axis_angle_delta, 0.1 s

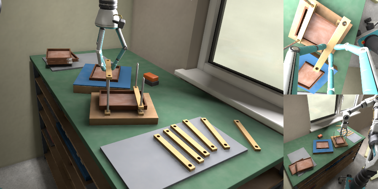R 366 -392 984, 0 0 -100, -51 86 0, 22, tips 0 -20 199, 14 9 199, -14 9 198. Base. Camera -366 -798 1290, 85 30 -44, 37 -92 8

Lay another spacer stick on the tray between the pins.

position: -0.1 0.0 -1.1; rotation: 0.74 -0.66 0.15 0.1; gripper: 0.7; thumb: 0.0 0.9 -0.2; index: -0.1 -0.6 -0.1; middle: 0.1 -0.6 -0.1
base: 0.0 0.0 0.0
